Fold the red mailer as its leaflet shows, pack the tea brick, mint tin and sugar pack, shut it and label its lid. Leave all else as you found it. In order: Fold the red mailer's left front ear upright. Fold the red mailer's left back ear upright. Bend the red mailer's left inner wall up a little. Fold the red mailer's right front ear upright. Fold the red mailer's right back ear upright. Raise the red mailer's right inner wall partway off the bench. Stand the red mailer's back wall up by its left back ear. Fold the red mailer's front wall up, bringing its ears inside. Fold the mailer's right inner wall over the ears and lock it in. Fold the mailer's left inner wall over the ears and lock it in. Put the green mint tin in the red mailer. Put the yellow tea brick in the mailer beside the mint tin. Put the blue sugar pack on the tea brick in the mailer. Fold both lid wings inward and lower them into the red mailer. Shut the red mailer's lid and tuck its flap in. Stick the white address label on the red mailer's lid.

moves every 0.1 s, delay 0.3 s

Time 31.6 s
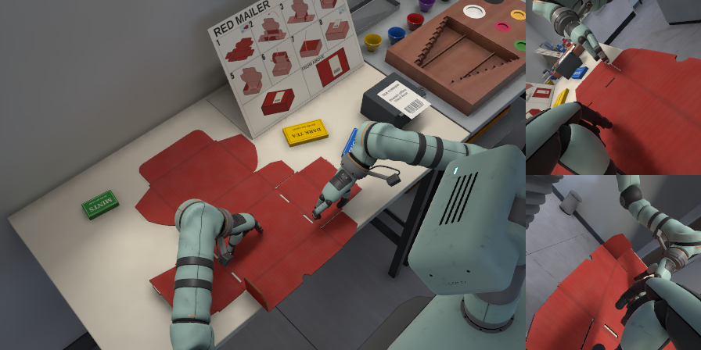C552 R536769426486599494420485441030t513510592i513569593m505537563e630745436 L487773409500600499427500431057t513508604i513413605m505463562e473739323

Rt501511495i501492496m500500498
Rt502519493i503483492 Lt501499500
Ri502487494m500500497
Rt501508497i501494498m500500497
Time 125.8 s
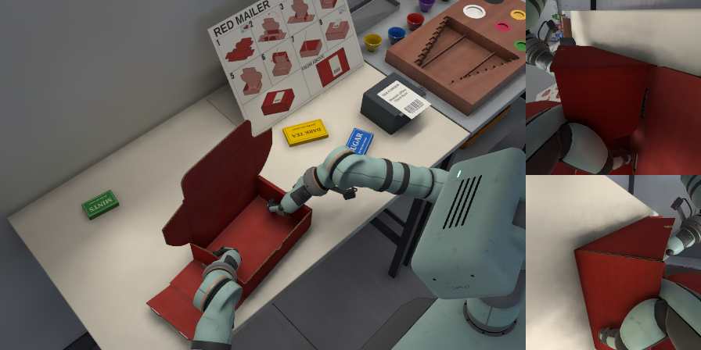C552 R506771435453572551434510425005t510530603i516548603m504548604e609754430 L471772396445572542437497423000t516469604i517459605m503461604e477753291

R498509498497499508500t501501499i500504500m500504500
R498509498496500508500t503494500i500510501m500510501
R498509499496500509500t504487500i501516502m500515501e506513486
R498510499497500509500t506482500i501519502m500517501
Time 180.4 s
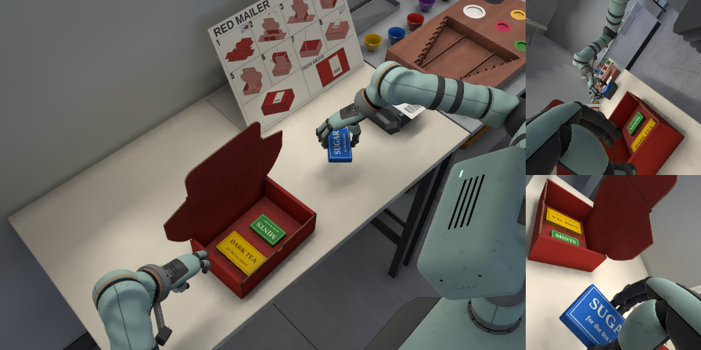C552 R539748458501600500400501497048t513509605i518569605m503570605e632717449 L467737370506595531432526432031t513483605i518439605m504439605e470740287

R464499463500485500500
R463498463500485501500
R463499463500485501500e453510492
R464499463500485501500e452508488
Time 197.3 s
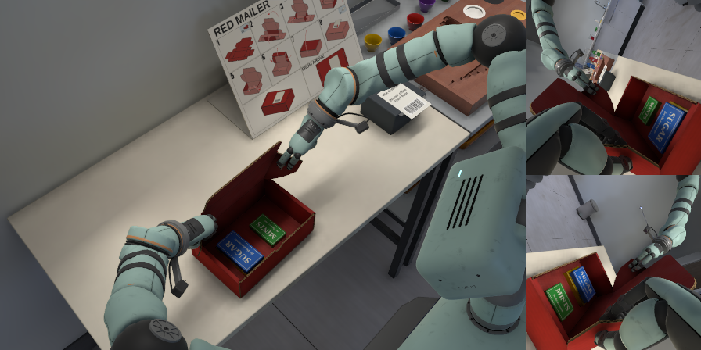C552 R512736437466594508440485421009t512526605i518543606m504552605e600660443 L468736391490594533427515434010t512475605i517455606m503448605e469658304

Rt503514495i499493497m500492497 Lt503485494i499507496m501508497
Rt503516493i499490495m500490495 Lt503484493i500509495m501509496
Rt503518492i499488494m501489495 Lt504482492i500511494m501510496
Rt504521490i500487493m501489494 Lt505479490i499513493m500511495
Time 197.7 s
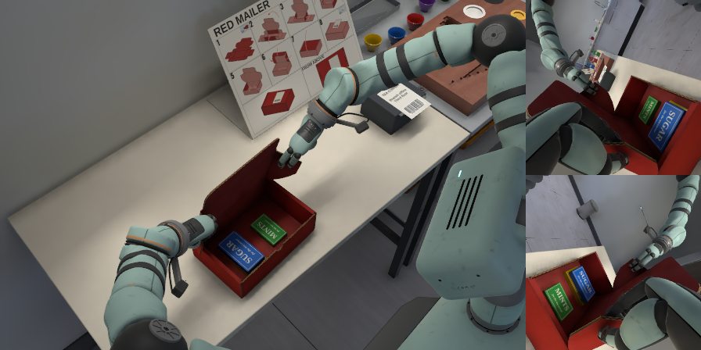C552 R512736437466594508440485421001t512532603i517542604m503550606e600660443 L468737391490594533426515434002t511468603i517459604m503449605e469658304

Rt505522489i500486492m501488494 Lt505479490i498513493
hold
Rt505523489i499486492m500487494 Lt505478490i498514493m501512495
hold
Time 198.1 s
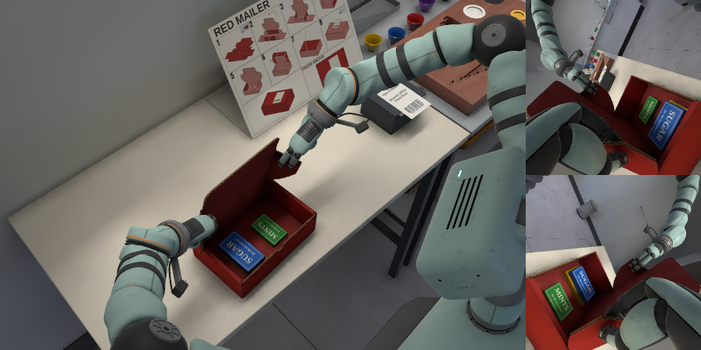C552 R512736437466594508440485421000t511533603i518541603m504549605e600660443 L468737391490594533426515434000t511467603i518459603m504450605e469658304

hold
hold
hold
R500498499498504500500 L503498501500493497500e497505498
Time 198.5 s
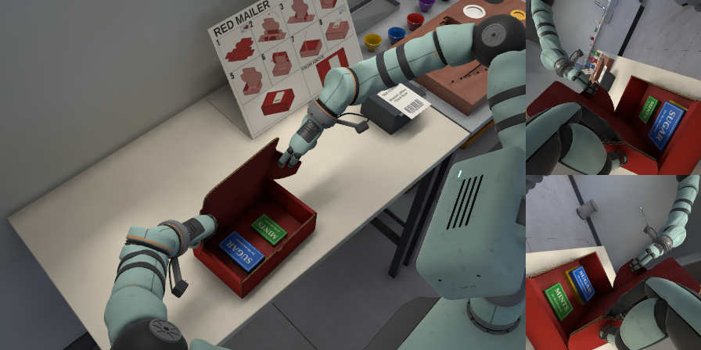C552 R512736437466594508440485421000t511533603i517541603m504549605e600660443 L468736391490594533426515434000t511467603i517460604m505450605e469658304

R500498498497508500500 L505497502500486495500t507478489i499514492m499511494
R500498498497509501500 L506497501502483495500
R500497498496510501500 L506498501503483496500
R500498496496512501500 L506499501503484496500
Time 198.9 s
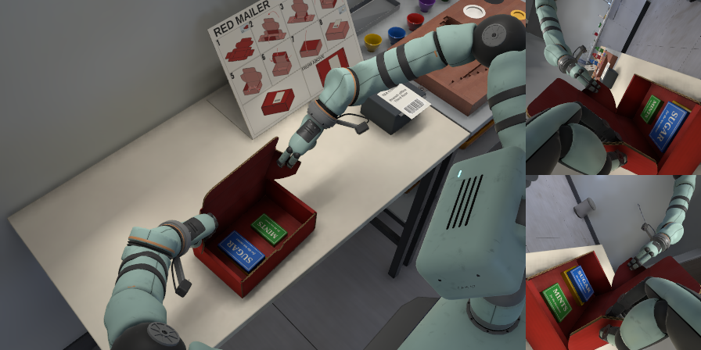C552 R512736437467594507437484424000t511533603i517541603m503549605e600660443 L469736391490594532432517429000t510467603i517460604m505451605e469658303

R500499495497515503500 L506499501504483497500
R499499494497517504500 L505499502504483497500
R499499494496517504500 L505498502504483497500
R499499494496517503500 L505498502504483497500
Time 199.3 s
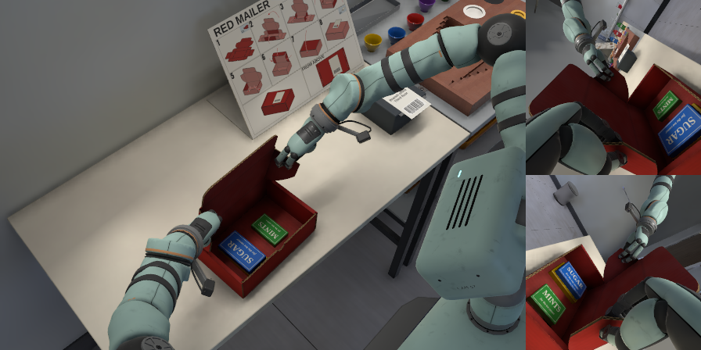C552 R511736435467594508426479436000t511533603i517541603m503549605e602660443 L471736392488594533453524415000t510467603i517460604m504450605e468659299

R498499495497517503500t507523489i499487493m501486492 L505498503504483496500
R497499495497516504500 L505498503504484496500t509477489m500512494
R498499495496516504500 L505499502504485498500
R498499495496517504500 L507503497507491503500
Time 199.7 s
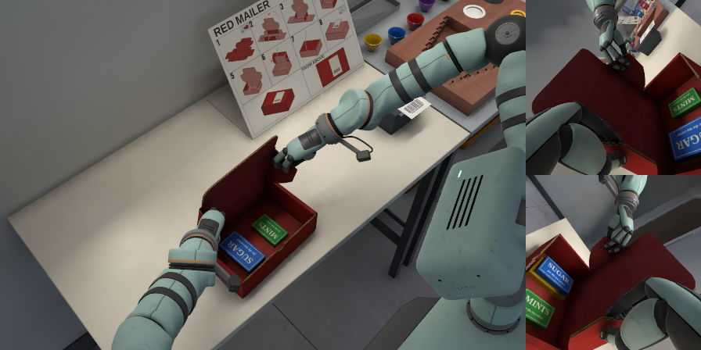C552 R510736433465593512413472458000t510533603i517540603m504549606e606661445 L473736394483592535477531408000t510467603i517460603m504450605e465664295

R498499495498515504500 L510508492510497509500
R502503492503509507500 L510511490512499512500
R508507490508503510500t508523489i498488494m496486492 L510513489513500513500
R510510490511501512500 L510514490513500513500
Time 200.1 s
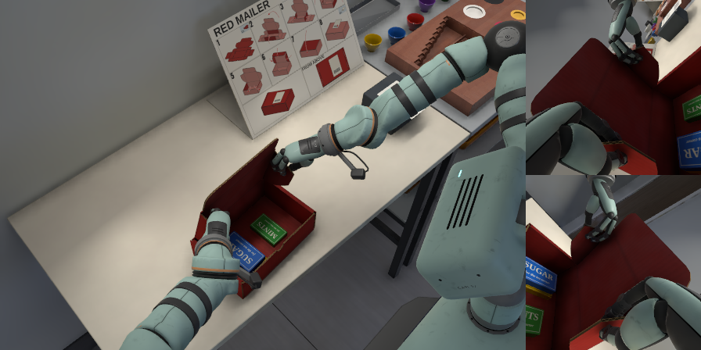C552 R509737432463592516408466482000t511533603i518540603m508548605e608667447 L475738394476589539493538408000t511467603i517460604m503451605e462672293

R510511491513500513500 L510515492513500513500e496536499
R510513492513500514500t511524488i498491495 L509517492513500513500e498536502
R510514492513500514500 L507518492513500513500
R509515492513500513500e500535503 L506519493513500513500
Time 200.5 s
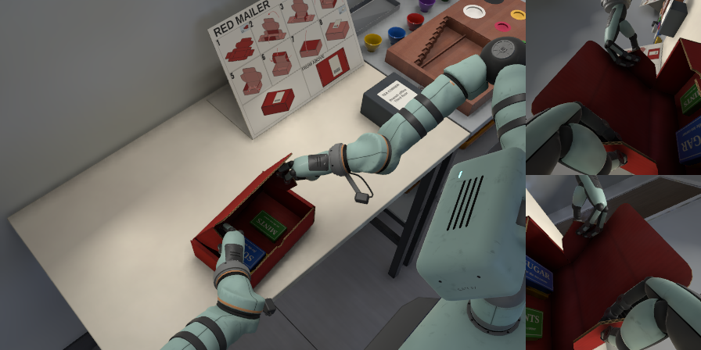C552 R511740428451582529413454482000t508533603i518538603m504549605e610678451 L479743390459574554484552416000t510467603i517460603m503450605e459688290

R508515493513500513500t513524488i498492495m501486492e497534501 L505519493512500514500t510478489m501514493
R507517494512500514500e497536500 L504518493509501514500
R506517495513500513500e496535498 L502516494505501513500
R506516498514501509500t514524488m504488494 L501510495502500509500
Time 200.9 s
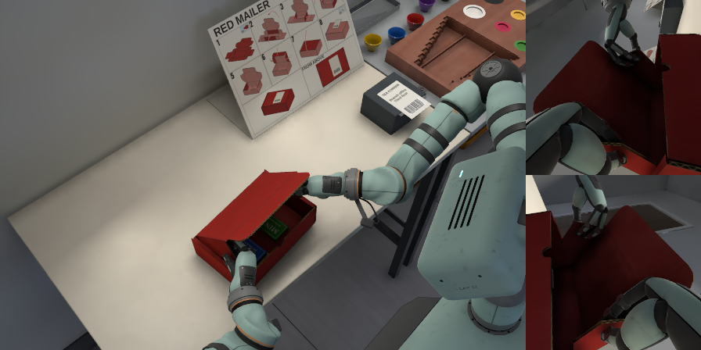C552 R514746425435563543424442472000t508533603i518538603m503549605e612694454 L482749388447552566472563428000t510467603i517460603m503450605e458703290

R507514500513501506500 Lt510479490m498515492
R505508500508500503500t514524488m503485492 L500502498
hold
Rt513522489i498490495m498483490 Lt512478489i499513493m502513493
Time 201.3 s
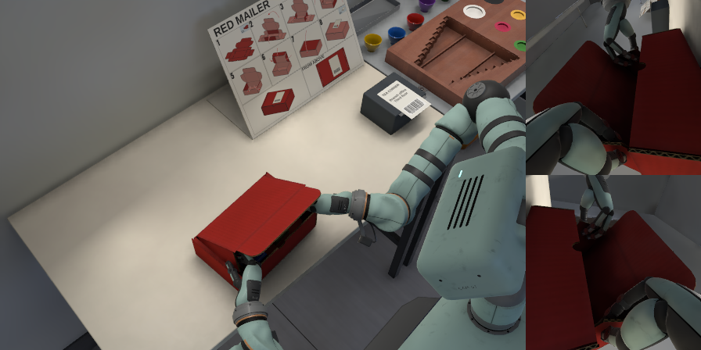C552 R517753424426543553434436460000t509533603i518539603m503549605e611707453 L482754387440539570462563432000t510466603i517459604m506450605e459712290

Ri498488494m496482489
Rt510516493i498491496m496486492
R501499500501499499500t504506498i499498499m500494497
R501498500502498497500t502501500i501502500m505500500 Lm500515492
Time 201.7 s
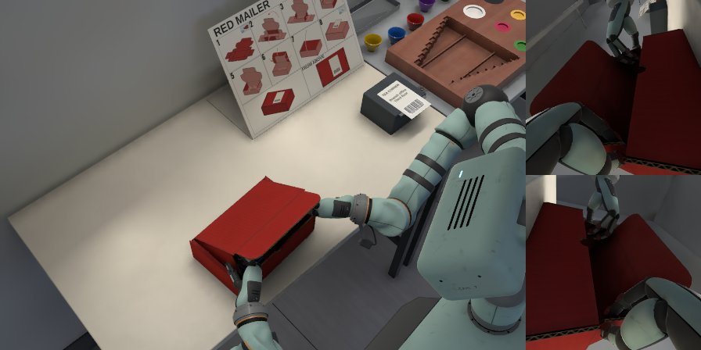C552 R517754424425539554436437456000t510534603i518539603m506549605e611710453 L482754386440539570461562432000t510467603i517460603m502450605e459712290

R502497500502497497500t502500500i501503500m506501500
R502497499502497497500t502499500i501503500m503502500
R501497499502497497500t501498500i500502500m501502500 Lt512478489m502513493
R501497499502497497500t501493500i500508500m500505499
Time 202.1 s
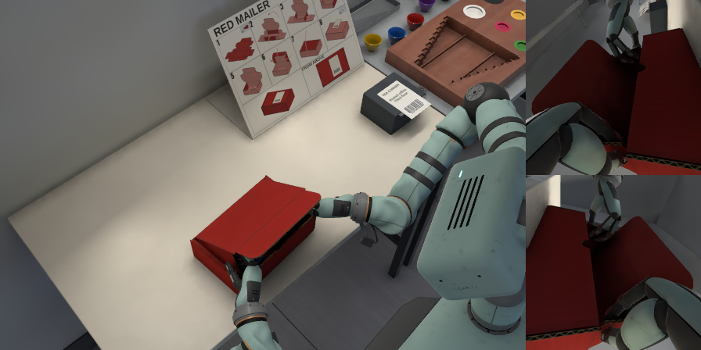C552 R517754424425540553435440454000t508533603i518541603m507550606e611709453 L482754386440539570461562432000t510467603i518460603m502450605e459712290

R501497500502496496500t502489501i501514501m498509499
R503496498502496496500t502490501i500516501m496509499
R515489488502497497500t502493501i499509501m496506500e507485501
R525484477m497500500
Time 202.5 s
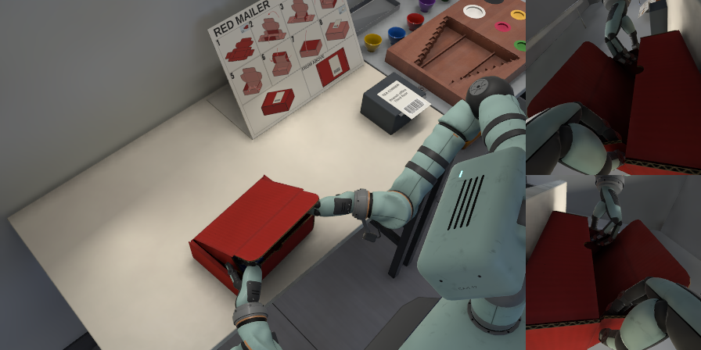C552 R518753424424541551435444449010t510529603i519548604m509555606e612705453 L482754386440539570461562432000t511467603i518460604m501451605e459712290

R520488472498499505500i499499500m498497500
R510495472495499512500
R503497473492501515500 Li499515491
R499496473490504513500e485540494
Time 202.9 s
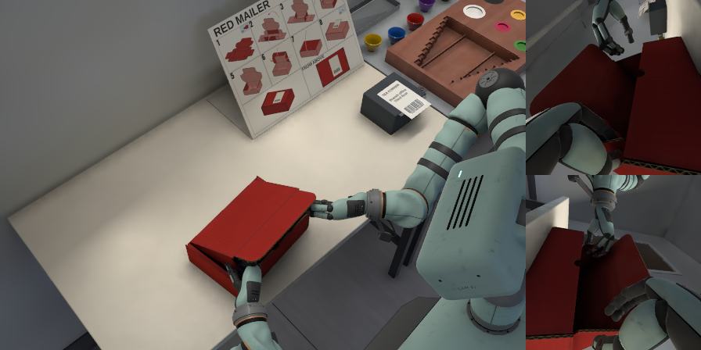C552 R525749417424542549435447445027t512521604i518559605m505561605e615700454 L482754386440539570461562432000t512467603i518459604m501452604e459712290

R496492474490507510500e481540491
R493489476489510508500e480542487 L500499499
R492489477488511506500e479544483
R492489478488511505500e478544478
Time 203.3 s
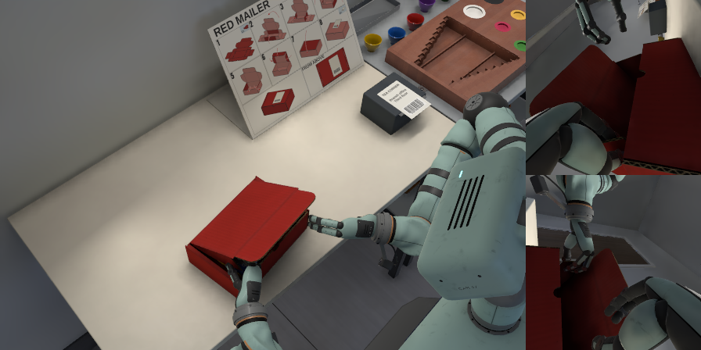C552 R526747405418534547445429456026t512520604i518559605m504559605e613715452 L482754386440539570461562432000t512467603i517459604m501452604e459712290

R492489478488511506500e478545473
R492488479488511506500e479543468
R492485482487511504500e479538466
R491482486487511502500
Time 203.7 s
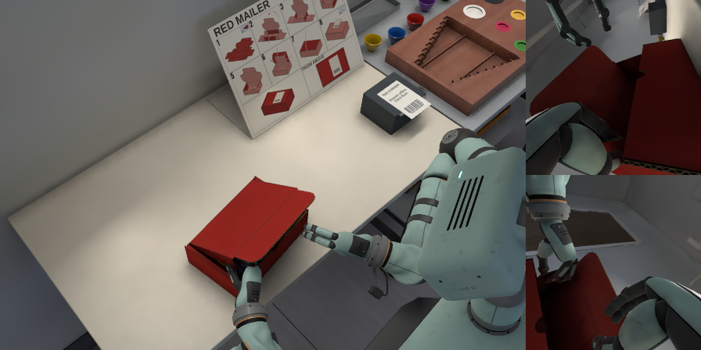C552 R522743396424536554446418480026t512520604i518559605m504559605e604734445 L482754386440539570461562432000t512467603i517459604m501452604e459712290

R490479492487510500500
R489476497486508498500
R490475499485507498500
R491477500487507498500
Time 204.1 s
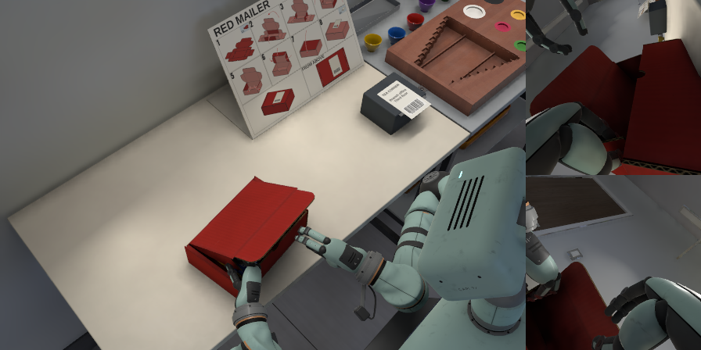C552 R518736389432545558449414506026t512520604i518559605m504559605e594752429 L482754386440539570461562432000t512467603i517459604m501452604e459712290

R495486500493504499500e485504482
R499495500498501500500e495499498 Lt510478489
Re499498502
R502499500
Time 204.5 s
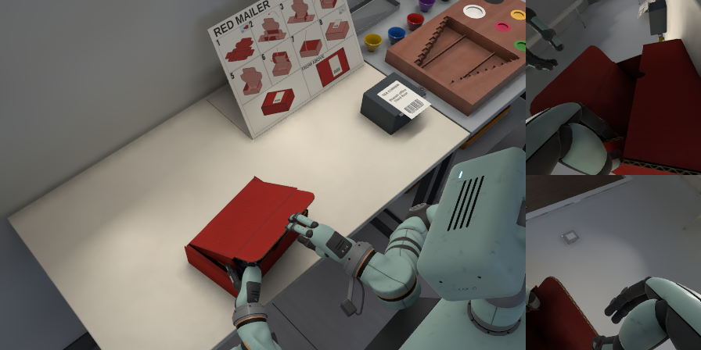C552 R514727389441560554447420529026t512520604i518559605m504559605e585760413 L482754386440539570461562432000t512467603i517459604m501452604e459712290

hold
hold
R497502504501498501500 Lt509480491i500513493m503510495
R493506508501495501500 Lt509483492i500511494m503509495
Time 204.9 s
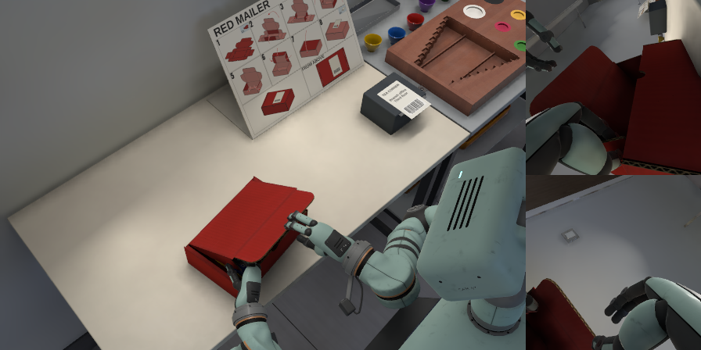C552 R514727389441560554447421530026t512520604i518559605m504559605e584760412 L482754386440539570461562432000t512467603i517459604m501452604e459712290

R491507509501494501500 Lt509485494i500510495
R491507509501494501500t500502500i500498500m500498500 Lt508486495i500511495m500508496
R491507509500496501500t500504500i500496500m500495500 Lt508487495
R492507508 Lt508487495
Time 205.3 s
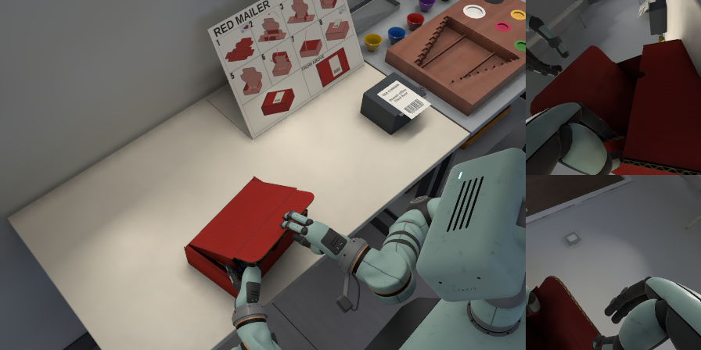C552 R511729391438559552446420526026t512520604i518559605m504559605e586758416 L482754386440539570461562432000t512467603i516458604m504452604e459712290

R496503504t500504500i500496500m500495500e501494507 Lt508488495i499510495m501507496
Rt500503500i500496500m500495500
Rt500503500i500496500m500495500
R501499500t500503500i500496500m500495500
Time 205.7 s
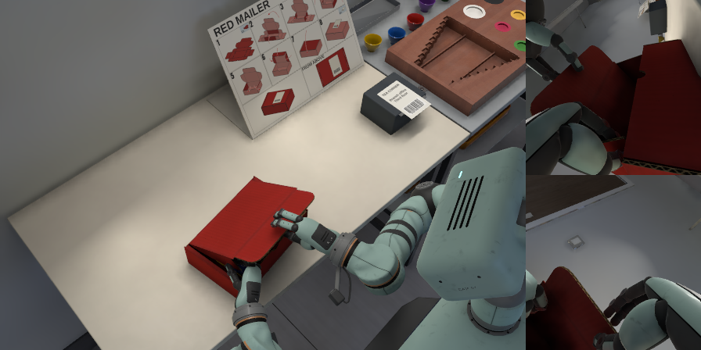C552 R507733394435558549446419524019t512524604i518555605m504555605e589754423 L482754386440539570461562432000t512468603i517459604m503452604e459712290

R501499500t500504500i500496500m500495500
Rt500504500i500496500m500495500 Lt506491497i500507497m500505498
Rt500504500i500496500m500495500 L501498499499500501500t502497499i500502499m500502499
Rt500499500i500495500m500495500 L500497497497500501500t500501500i500499500m500499500
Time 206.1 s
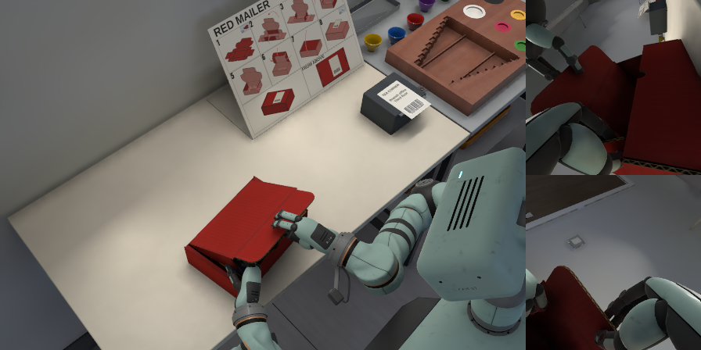C552 R507733394435558549446419524010t513527604i518551605m504549605e588753424 L482754386440539570461562432000t512468603i517459604m504453604e459712290

Ri500495500 L500497496497500501500t500501500i500499500m500499500
Ri500495500m500499500 L500497496497500501500t501502500i500498500m500498500
Rt501505499i500498499m500499499 L500497497497500502500t501502500i500497500m500498500
Rt501512497i499495497m500497498 L500497497497500502500t502505500i500492500m500494499
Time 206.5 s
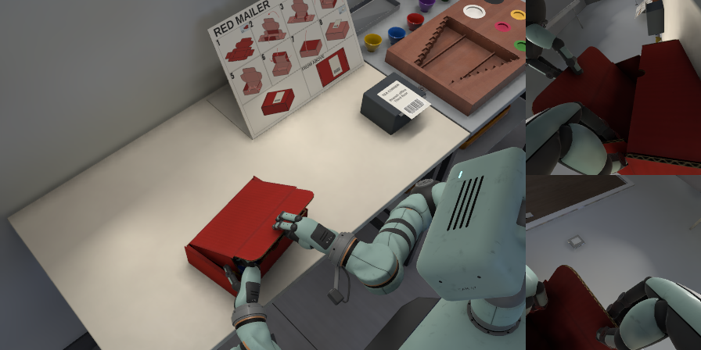C552 R507733394435558549446419524003t513529604i518546605m504544606e588753424 L482754385439540569461560430002t511470603i517458604m504451604e459711290

Rt502518494i499492495m500495497 L500497497497499501500t502510500i500487501m500489500
Ri499491495 L501496496497499502500t501508500i501487501m499489500
Rt501515494i499490495m500494497 L507493491497500502500t501505501m499495501
L513490487498501501500t500501501m499501501
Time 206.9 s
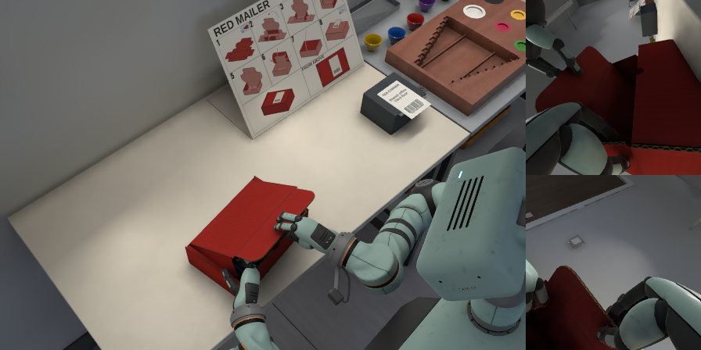C552 R507733394435558549446419524000t513531604i518544605m504542605e588753424 L481753384438542566460556427011t512473604i517453604m504447604e459708289

L516488486499501501500e499493495
L514489485499501501500
L500494483498499499500
L484499481496497496500t500502500i500497500m500498500
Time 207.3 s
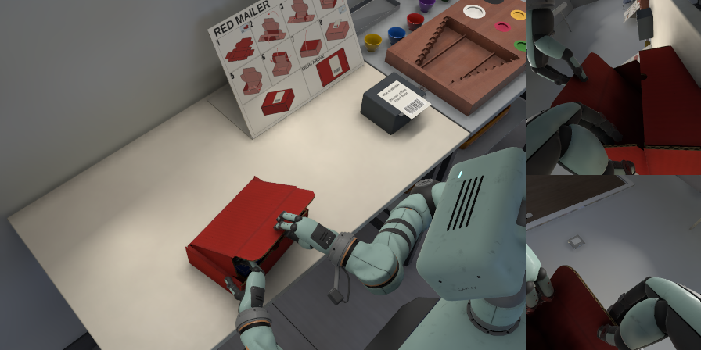C552 R507733394435558549446419523000t513532604i517544604m503542605e588753424 L485751379438544565459552425026t513480604i518442605m503440605e459706286

L473499484493495493500t500508500i500492500m500492500
R501499499 L468496491490493491500t500514500i500486500m500486500
R502503499498500498500 L470491504488494490500t500517500i500483500m500483500e503468495
R504506498497500496500 L474487516487495489500t500517500i500484500m500484500e502467510
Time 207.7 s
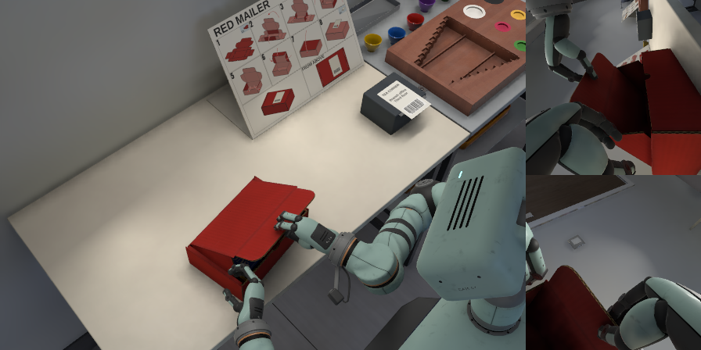C552 R507733394435558549446419523000t513532604i517544604m503542605e588753424 L482749372438549561462550422027t512481605i518441605m503441605e459701279

R505507498496500495500 L477486522486495489500i500489500
R505508498496500495500 L481487523486495489500
R504508498496500495500 L485490524487496488500
R504508498496500495500t500511496i500493497m501495498 L490492526487496488500
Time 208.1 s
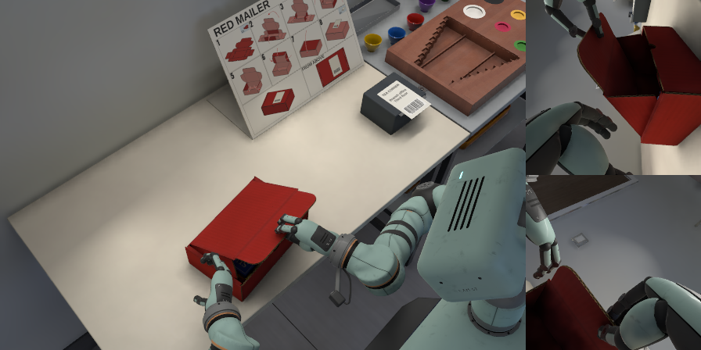C552 R508735393437562548443422526000t513532604i517544604m503542605e589754423 L469746374443569545477539411064t512499605i518422605m503422605e461688276

R504509498496500495500t500504499i500498499m500498499 L496496527487496488500
R504509498495500495500t500501500i500501500m500501500 L501499528487496487500e511470547
R504510498495500494500t500500499i500502500 L506502529487495487500
R503510498496500494500t500500499i500502500m500502500 L510504531487495487500
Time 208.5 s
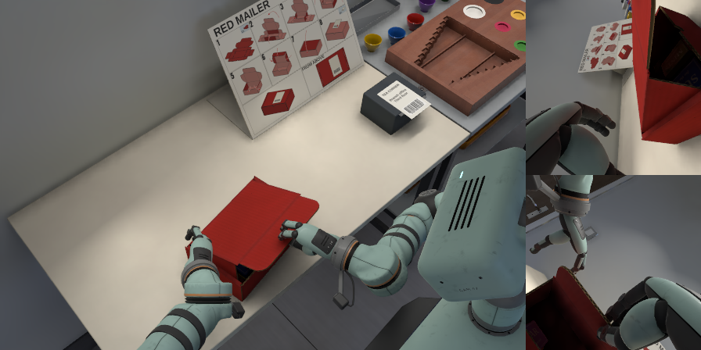C552 R509739392442569544437428530000t513531604i517543604m503542605e590757420 L462744385455585526489524404072t512503605i518418605m503419605e461676287

R503510498496500495500t500499499i500502500m500502500 L512506531487496487500e526479557
R504510499495500495500t500496500i500506500m500507500e503504498 L511505531487496488500e523492551
R506510498495498493500t500490500i500513501m500515500 L511505532488495488500e513511540
R509509497496496491500t500489500i501515500m500515499 L513507531489495487500
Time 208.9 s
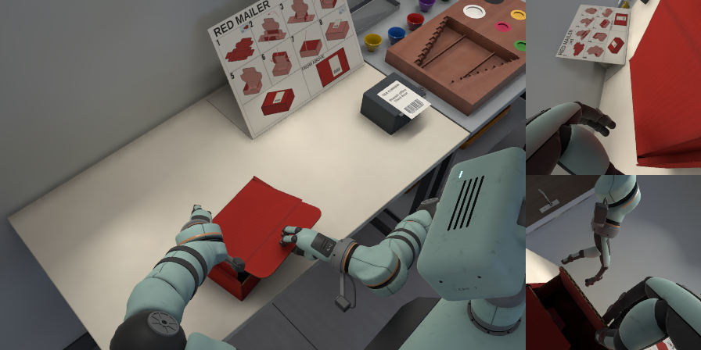C552 R510744391449576539431436534005t513528604i517546604m503545605e592760417 L465746397473596506498506400072t512503605i518418605m503419605e468663309

R510509497496495490500t500493500i501513500m501514499 L513511526489496487500
R509509497496495490500t500499500i501509500m501504500 L513514521490497489500
R510509497496496491500t500502500m501499501 L512519510494499493500
R510509497496496492500i500501500m500496501 L510520500
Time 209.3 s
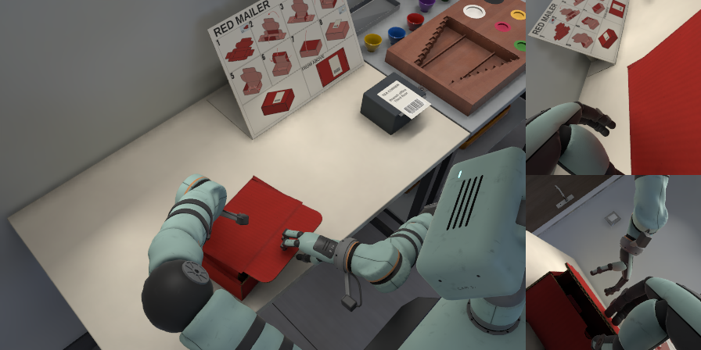C552 R514749390457584532423447535028t513518604i517559605m503559604e594762415 L470750411492599487504487401072t512503605i518418605m503419605e474666327

R507507498498497495500i500496500m500495500e506499503 L506511497
R503506498500499498500t500501500i500494500m500496500e504497505
R501505499m500498500e503498504 L501501498
R501505499i500496500e504499503 L500501499500499500500t501498500
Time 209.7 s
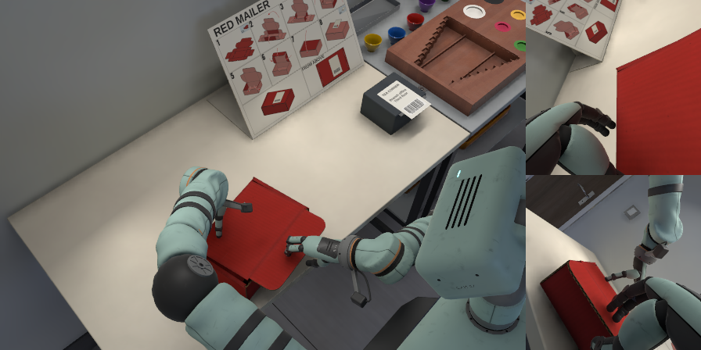C552 R518754389466591525415459533031t513519604i518565605m503560605e597764414 L474758415501598479504479402073t512504604i518418605m503419605e474677335

R501506499e504499503
R501505499e503499503
R501502499e502499502 Lt501497500
Re501499501
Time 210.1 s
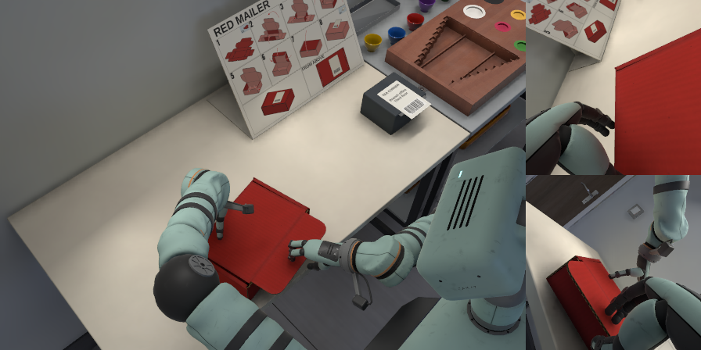C552 R518757389467591525414460532026t513520604i518559605m503558605e599764415 L475758415501598479505479402073t512504604i518418605m503419605e475677336

Rm500501500
hold
R501500500i500498500 L501498499t501497501
R506500501500497500500 L504498496501497500500
R510500502500495500500t500502500m500497500 L506499494501495500500
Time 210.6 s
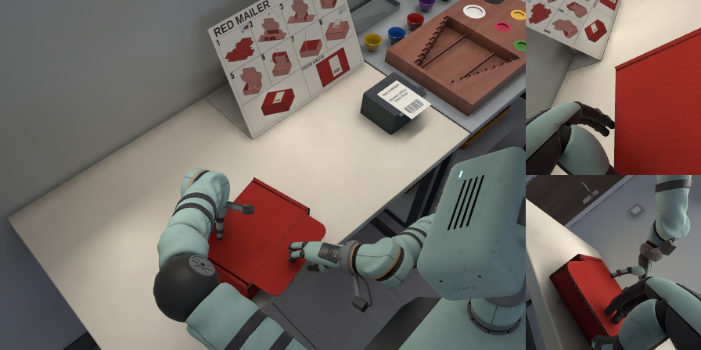C552 R518758389467591525414460532026t513520604i518559605m503558605e600764416 L475759415501598479505479402072t513504604i518418605m503419605e475677336

R507503502t500504500i500495500m500495500 L505499496500497500500
R502506501501499501500m500495500
R500508500t500504500i500495500m500495500
R499509500501500501500t500503501i500494500m500494500 Lt501499500
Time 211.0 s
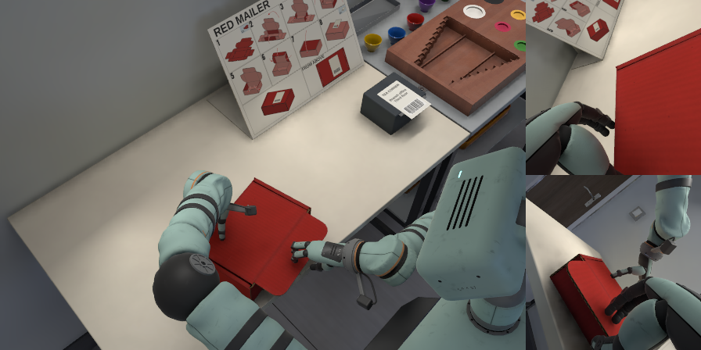C552 R520758390466591524413460529026t513520604i518559605m503559605e603763419 L476758413502598480509480402071t513502604i518418605m503419605e475675335

R498509500502500503500t500503500i500493499m500494499
R497509500504500505500t500504500i500492499m500494500
R496509501504500505500t500505500i500492499m500495500 Lt500500501
R497510501504500505500m500495500e503494509
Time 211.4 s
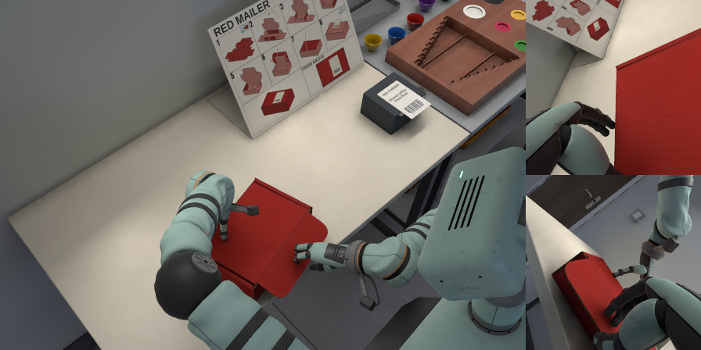C552 R521761390463590525414457528019t513525604i518558606m503553606e605762421 L476758413502598479509479403071t513502605i518418605m503419605e475674335

R500511499507500509500t499505500i500494500m500494500
R503512497509500512500t499505500i500494500m500495500 Lt501499500
R503511497510500513500t500505500i500494500 L501499499499500500500
R501510499509500512500t500505500i500493500 L501499499497500500500
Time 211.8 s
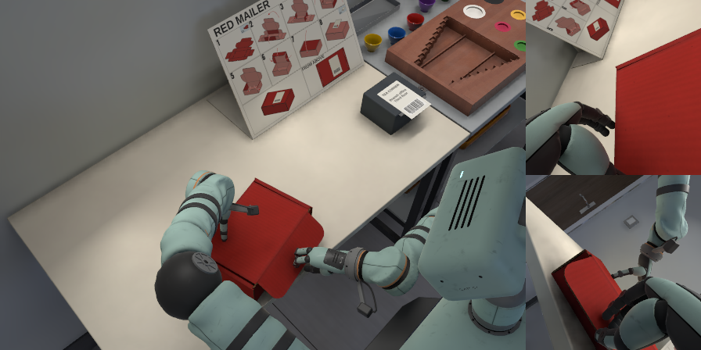C552 R519764390456585530418448525007t513529605i518551605m503547605e607760423 L476758413502598479509479403071t513503605i518418605m503419605e475675335

R500510499509500512500t500504499i500496499m500498499 L500498500496500500500t501500499
R500508500508500511500t501509497i499494498m500498499 L500498500497500500500
R500504499505499507500t501513495i499492496m500497498 L501498499498500500500
R500501499t501508497i499495498m500498499 Li501502501
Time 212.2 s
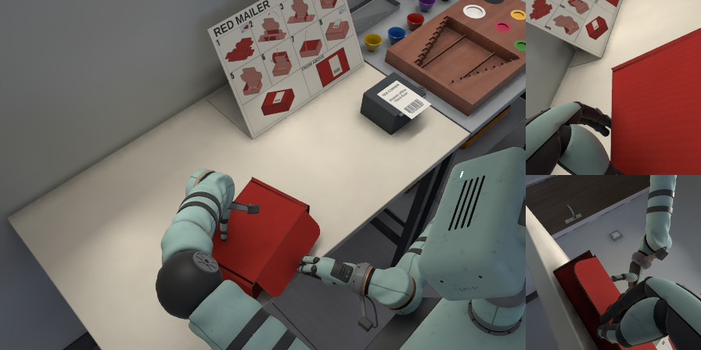C552 R520768390441570540430431517000t513534605i518545606m503541605e612760424 L476758413502597477509477403071t513502605i517417605m503419605e476675336

Rt501503499i500497499m501500500
Rt501503499
R500499500i500497499 Li501503500
R497496502e495496504 L501498500498500500500
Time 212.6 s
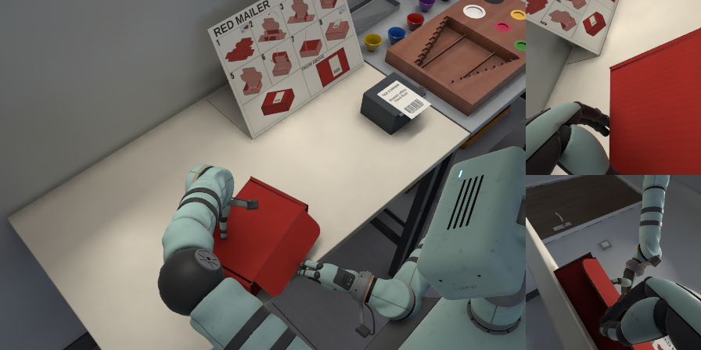C552 R519770390433560545438422511000t512537604i517543605m503540604e613760424 L476758413503596474510473404072t513502604i517417605m503419605e476675337

R495492503e492495505 L501498500496500499500i501503500
R493490504501500501500 L501498500495500499500i502504501
R493490505m499502501 L501498500495500500500i502506502
R493490505 L502498499495501500500i503508502
